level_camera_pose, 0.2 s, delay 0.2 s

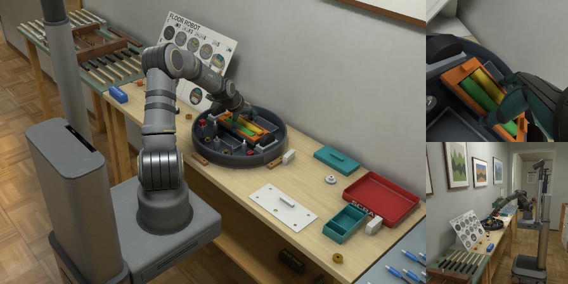R 110 867 1290, 2 100 -2, 76 0 65, 70, tips 12 -1 105, 18 81 105, 4 82 105. Base. Camera 922, 0 59 81, 100 -1 0
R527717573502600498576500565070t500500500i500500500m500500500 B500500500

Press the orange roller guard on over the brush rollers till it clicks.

R527718572501600497576501565056t500505500i500497500m500499500
